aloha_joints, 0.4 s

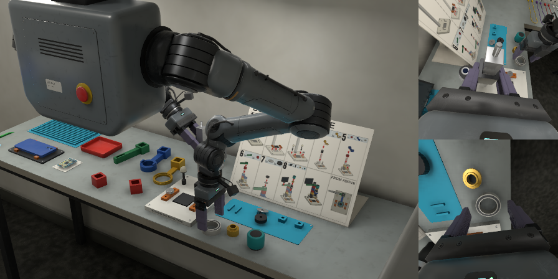R joints 56 35 -107 114 -65 -40 74, 250 -143 39, 0 0 -100, -100 -1 0, 82. L joints 71 41 -109 101 -19 11 -126, 429 10 173, 0 -79 -61, -100 1 0, 40. Torso joints 512. Base. Camera -789 -844 914, 74 50 -44, 55 -83 -2
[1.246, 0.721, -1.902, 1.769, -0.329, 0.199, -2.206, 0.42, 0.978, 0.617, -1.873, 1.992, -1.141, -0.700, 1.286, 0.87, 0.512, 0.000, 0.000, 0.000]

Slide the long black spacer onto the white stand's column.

[1.131, 0.643, -1.930, 1.601, -0.253, 0.239, -2.293, 0.31, 0.978, 0.618, -1.873, 1.992, -1.140, -0.700, 1.285, 0.87, 0.512, 0.000, 0.000, 0.000]
